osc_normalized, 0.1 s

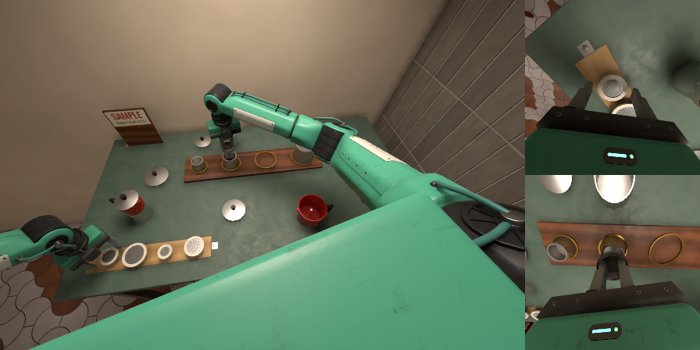R 683 -94 128, 0 1 -100, -2 -100 -1, 22. L 449 387 39, 1 -1 -100, 60 -80 1, 73. Base. Camera 123 -24 715, 53 -21 -82, -36 -93 0

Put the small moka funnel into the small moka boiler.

[-0.007, 0.001, -0.060, 0.000, 0.000, 0.000, 0.56, -0.003, -0.001, -0.014, 0.006, -0.001, 0.000, -0.32, 0.000, 0.000, 0.000]
